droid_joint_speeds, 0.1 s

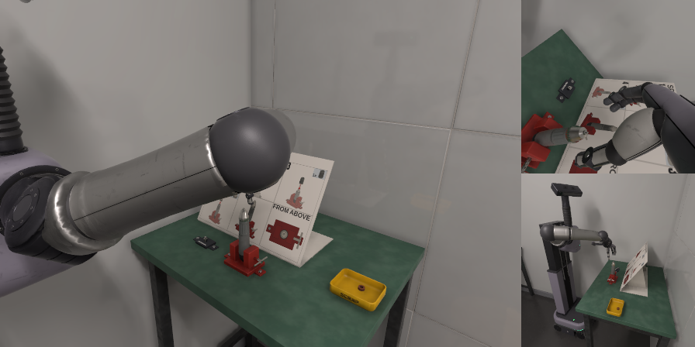R joints 139 57 44 111 136 45 130, 465 -111 212, 15 1 -99, 21 98 4, 68, tips 12 -1 105, 20 79 106, 5 80 105, -8 34 53. Torso joints 787. Camera -43 -605 509, 72 61 -32, 65 -76 1

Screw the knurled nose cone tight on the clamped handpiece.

[0.61, 0.96, -0.08, 0.96, -1.37, -0.17, 0.71, 0.13, 0.000, 0.000, 0.000, 0.000, 0.000, 0.000, 0.000, 0.000, 0.000, 0.000, 0.000, 0.000, 0.010]
